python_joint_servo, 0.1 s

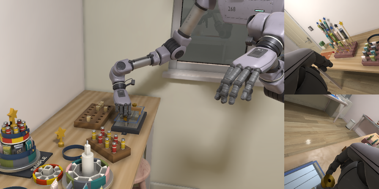R joints 2 28 75 69 -76 -89, 372 -371 73, -1 4 -100, 28 96 3, 8, tips 12 30 124, 22 63 126, 5 43 68, -11 40 61, -27 38 55. L joints 3 -4 138 -3 -94 -3, 439 260 394, 17 0 -99, -99 0 -17, 96, tips 15 12 123, 26 -105 124, 5 -106 125, -16 -106 122, -40 -102 103. Torso joints 749. Base. Camera 1025 656 620, -55 -76 -33, -82 57 5
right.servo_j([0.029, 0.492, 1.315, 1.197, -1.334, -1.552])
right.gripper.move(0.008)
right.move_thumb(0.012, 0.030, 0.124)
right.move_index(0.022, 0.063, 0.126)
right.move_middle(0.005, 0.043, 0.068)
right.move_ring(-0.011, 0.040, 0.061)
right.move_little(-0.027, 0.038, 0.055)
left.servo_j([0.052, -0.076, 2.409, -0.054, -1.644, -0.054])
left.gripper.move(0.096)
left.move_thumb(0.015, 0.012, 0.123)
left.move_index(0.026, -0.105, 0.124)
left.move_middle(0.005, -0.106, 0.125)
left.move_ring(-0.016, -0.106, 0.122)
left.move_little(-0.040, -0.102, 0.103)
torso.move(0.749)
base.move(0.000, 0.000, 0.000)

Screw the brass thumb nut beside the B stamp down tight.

right.servo_j([-0.170, 0.507, 1.519, 1.128, -0.950, -1.074])
right.gripper.move(0.000)
right.move_thumb(0.018, 0.051, 0.117)
right.move_index(0.020, 0.042, 0.117)
right.move_middle(0.005, 0.043, 0.065)
right.move_ring(-0.011, 0.040, 0.058)
right.move_little(-0.027, 0.038, 0.054)
left.servo_j([0.052, -0.077, 2.409, -0.057, -1.643, -0.056])
